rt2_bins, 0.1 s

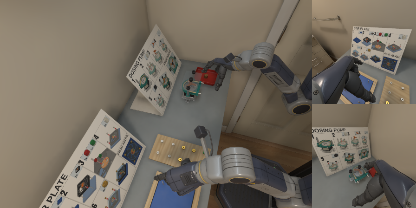R 470 -151 1015, 32 26 -91, 64 -76 0, 96, tips 16 -12 123, 24 105 125, 7 106 126, -10 40 66, -21 39 60. L 497 284 1017, 37 -31 -88, -64 -77 0, 71, tips 15 12 123, 15 -106 123, 6 -43 74, -10 -40 66, -21 -39 59. Base. Camera 422 451 1635, 30 -51 -81, -92 -38 -9

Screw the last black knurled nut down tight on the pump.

0 124 128 128 129 127 131 0 128 128 128 128 128 128 128 128 128 128 128 128 128 128 128 128 128 128 128 128 128 66 128 128 128 128 128 128 128 128 128 128 128 128 128 128 128 128 128 128
